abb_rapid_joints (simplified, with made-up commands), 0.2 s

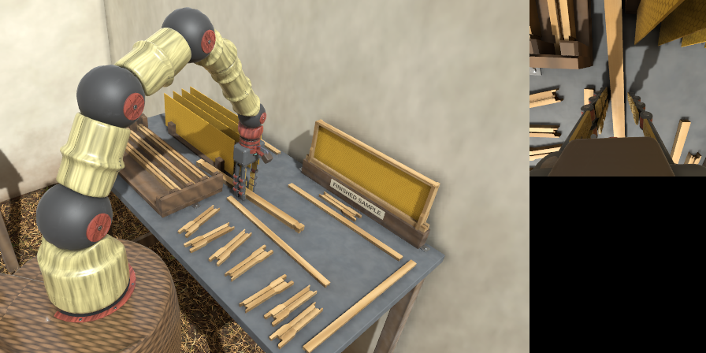R joints 19 31 33 77 0 39 -77, 630 -201 23, 0 0 -100, 85 -53 0, 41. Torso joints 268. Base. Camera -506 -417 895, 81 11 -58, 19 -98 8
MoveAbsJ [18.7,31.5,32.5,77.3,0.3,38.6,-77.2], v10, fine, tool0;
g_MoveTo 41.4;
Set_torso [267.8];
Set_base [0.0,0.0,0.0];

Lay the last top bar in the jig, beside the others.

MoveAbsJ [18.7,31.5,32.5,77.2,0.4,38.7,-77.6], v10, fine, tool0;
g_MoveTo 13.4;
